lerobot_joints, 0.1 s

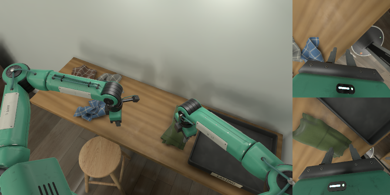R joints 110 34 -115 102 -77 74 -77, 583 -157 76, 0 -1 -100, -65 -76 0, 53. L joints 101 40 -96 116 98 -87 16, 500 134 109, 1 -1 -100, -86 -50 0, 30. Torso joints 575. Base. Camera 133 -191 927, 53 26 -80, 44 -90 0
{"right_j1.pos": 110.1, "right_j2.pos": 34.5, "right_j3.pos": -115.1, "right_j4.pos": 102.0, "right_j5.pos": -76.6, "right_j6.pos": 74.1, "right_j7.pos": -77.1, "right_grip.pos": 48, "left_j1.pos": 100.9, "left_j2.pos": 39.6, "left_j3.pos": -95.9, "left_j4.pos": 116.3, "left_j5.pos": 97.6, "left_j6.pos": -86.7, "left_j7.pos": 16.2, "left_grip.pos": 28, "t1.pos": 574.9, "forward.pos": 0.0, "left.pos": 0.0, "turn_left.pos": 0.0}

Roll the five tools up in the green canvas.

{"right_j1.pos": 111.0, "right_j2.pos": 35.8, "right_j3.pos": -115.8, "right_j4.pos": 104.5, "right_j5.pos": -76.8, "right_j6.pos": 73.8, "right_j7.pos": -67.7, "right_grip.pos": 44, "left_j1.pos": 100.9, "left_j2.pos": 39.6, "left_j3.pos": -95.9, "left_j4.pos": 116.3, "left_j5.pos": 97.6, "left_j6.pos": -86.7, "left_j7.pos": 16.2, "left_grip.pos": 28, "t1.pos": 574.9, "forward.pos": 0.0, "left.pos": 0.0, "turn_left.pos": 0.0}
